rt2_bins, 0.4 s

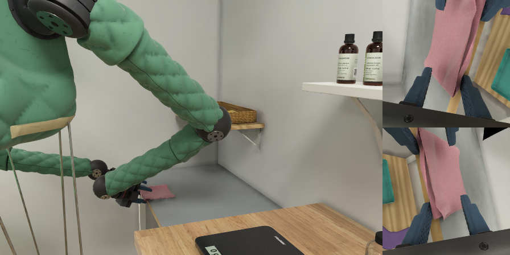R 595 68 820, 90 -12 -41, 38 -25 89, 43. L 649 149 820, 70 -56 -45, -38 25 -89, 43. Base. Camera -360 -895 1360, 78 60 -18, 61 -80 0

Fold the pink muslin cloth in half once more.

0 126 129 125 128 128 128 194 126 130 125 128 128 128 194 128 128 128
